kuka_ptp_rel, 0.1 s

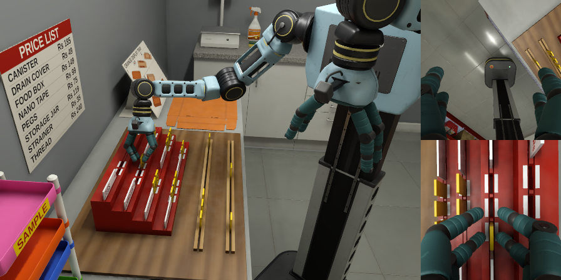R joints 14 33 18 72 47 -88 26, 490 -479 145, 30 26 -92, 64 -77 0, 16, tips 19 -16 131, 19 16 131, -19 14 131, -19 -15 131. L joints 118 25 -104 70 -65 97 -46, 539 133 491, 0 0 -100, 0 -100 0, 112, tips 19 66 131, 19 -66 131, -19 -66 131, -19 66 131. Torso joints 907. Base. Camera 1027 304 774, -64 -57 -51, -68 73 4

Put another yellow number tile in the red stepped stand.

R: PTP_REL {A1 0.08, A2 0.64, A3 0.58, A4 3.27, A5 0.51, A6 -2.94, A7 2.11}
R: GRIP(18.2)
R: SET_index({index_x 0.0, index_y -1.0, index_z -0.4})
